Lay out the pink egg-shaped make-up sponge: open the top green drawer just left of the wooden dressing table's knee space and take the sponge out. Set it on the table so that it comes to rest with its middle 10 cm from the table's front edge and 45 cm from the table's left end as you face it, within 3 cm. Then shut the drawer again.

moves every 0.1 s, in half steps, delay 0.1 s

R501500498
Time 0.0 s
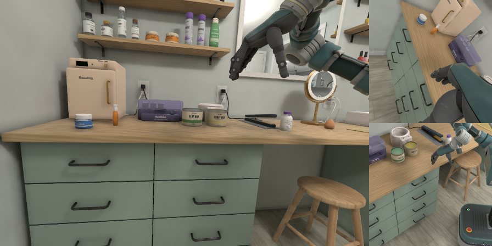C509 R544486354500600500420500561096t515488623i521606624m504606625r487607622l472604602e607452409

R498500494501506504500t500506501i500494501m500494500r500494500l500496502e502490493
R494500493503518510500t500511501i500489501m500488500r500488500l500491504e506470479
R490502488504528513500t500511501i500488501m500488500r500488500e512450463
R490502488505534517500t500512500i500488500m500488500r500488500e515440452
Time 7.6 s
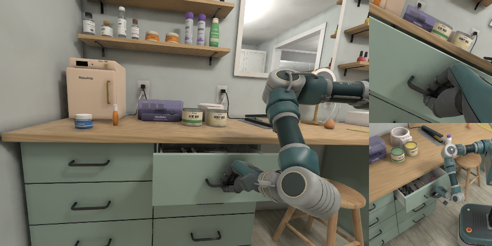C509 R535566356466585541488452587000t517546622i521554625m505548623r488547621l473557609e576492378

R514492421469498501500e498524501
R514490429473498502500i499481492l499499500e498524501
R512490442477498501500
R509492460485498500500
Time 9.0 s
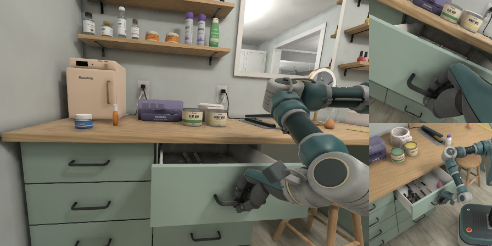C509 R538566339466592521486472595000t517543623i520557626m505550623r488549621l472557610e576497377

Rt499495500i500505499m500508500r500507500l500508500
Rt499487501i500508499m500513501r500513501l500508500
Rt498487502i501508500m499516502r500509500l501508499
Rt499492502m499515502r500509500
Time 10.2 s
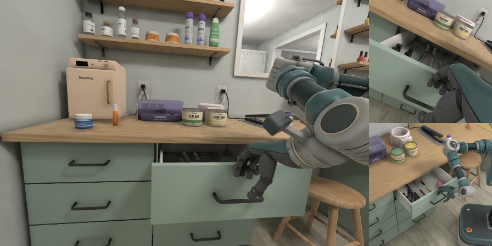C509 R538543336475595519491478597060t515511625i521584625m504588624r487582622l473586609e577477375

R529402533484520475500e536414535
R546436561484520475500m500499500e542438563
R558472583485518477500m500499500e544470585
R564498596487518479500
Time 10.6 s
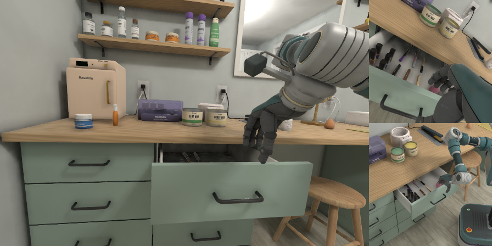C509 R547529347493599511502489599066t515506624i521587626m504588625r487587622l473587609e585464387

R565506597490516480500e553488593
R565512597490516480500e565464577
R562516594489516483500e572444558
R551534581489516484500e557464545
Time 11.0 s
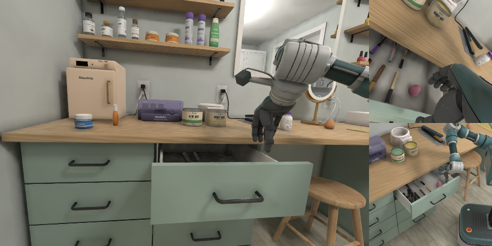C509 R558531364506600504511495599066t515506624i521587626m504587625r487587622l473587609e594461400

R537552566492512486500e533502540
R520570546495508489500
R507576529498506492500
R500568515498504494500
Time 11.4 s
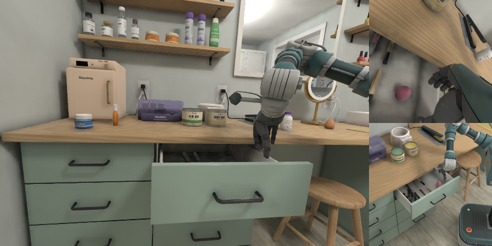C509 R565545377515599497519500598066t515506624i521587626m504587625r487587622l473587609e601462410

R497552509499504496500
R499530504
hold
hold
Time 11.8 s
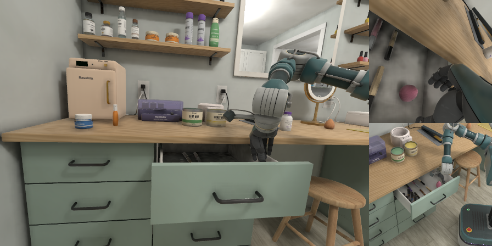C509 R565552379517598496521500598066t515506624i521587626m504587625r487587622l473587609e599466411

hold
R498522507
R498546515
R498562521
R498560520
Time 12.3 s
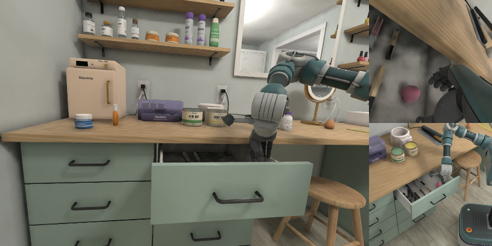C509 R565556380517598496521500598066t515506624i521587626m504587625r487587622l473587609e599469412

R498556515
R499550511t500503500i500499500m500497500r500497500l500499500
R498544509t500504500i500496500m500496500r500496500
R499536504r500497500
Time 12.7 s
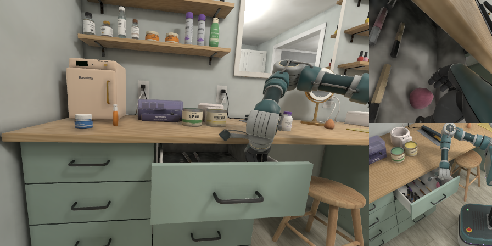C509 R565569384517598496521500598064t515507624i521587626m504586625r487586622l473586609e597478413

R501522502t500504500i500499500m500499500
Rt500501500i500499500m500499500
Rt500503500i500499500m500499500
Ri500498500m500497500r500497500l500497500
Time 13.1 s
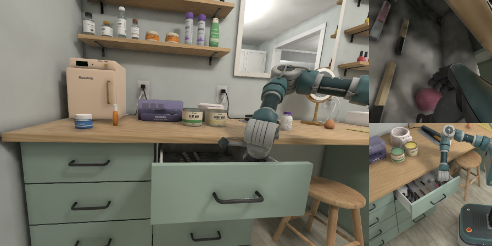C509 R565573385517598496521500598057t515511624i521583626m504583625r487584622l473586609e596480413

Rt500507500i500493500m500492500r500492500l500492500
R499500498t500510500i500489500m500489500r500489500l500489500
Rt500504500i500499500m500499500r500495500l500496500
Rt500499500i500498500m500499500l500499500
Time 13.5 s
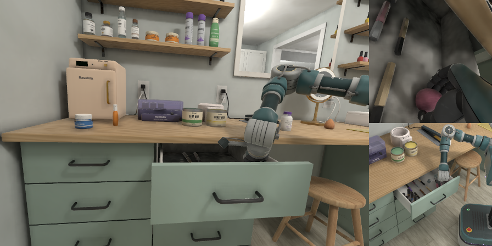C509 R564573385517598496521500598041t515519625i521575626m504575625r488575622l473576609e596480413

Rt500503500i500496500m500497500r500497500l500498500
Rt500503500i500496500m500497500r500494500l500495500
Rt500504499i500497499r500494500l500495500
Rt500501500r500499500l500499500
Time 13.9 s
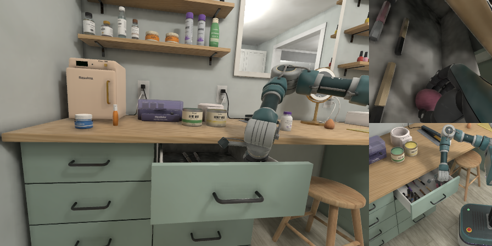C509 R564573385517598496521500598039t515520624i521573626m504574625r488570622l473572609e596480413

Rt500504499i500496499m500498499r500497500l500497500
R501494496
R502476491m500499500
R502452487e504466493
R502432487t500502500
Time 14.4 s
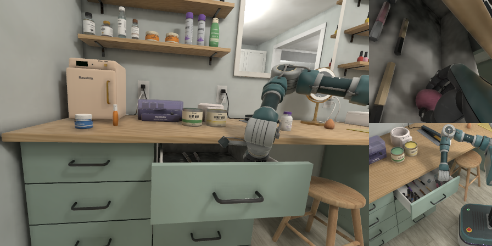C509 R565570384517598496521500598035t515522624i521571625m504573625r488567622l473570609e597477413

R502424487m500499500
R501434489l500499500
R502450491
R500472494t500503500m500499500r500499500
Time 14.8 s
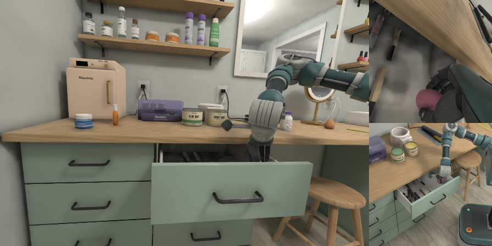C509 R565558382517599496521500598035t515522624i521571625m504573625r488567622l473569609e599470412

hold
Ri500498500
Rm500498499l500499500
Ri500497500r500499500
Rm500498500
Rt500503499l500499500
